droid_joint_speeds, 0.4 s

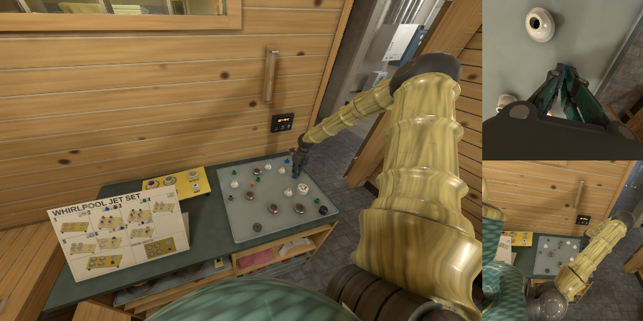R joints 131 46 -3 93 -46 -37 6, 674 -619 53, 0 1 -100, -10 -100 -1, 6. Torso joints 715. Base. Head -22 40. Camera 129 -33 753, 71 -28 -64, -37 -93 0

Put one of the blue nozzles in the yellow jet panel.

[0.08, -0.01, -0.03, 0.03, 0.01, -0.04, 0.00, 1.00, 0.000, 0.000, 0.000, 0.000, 0.00, 0.00]
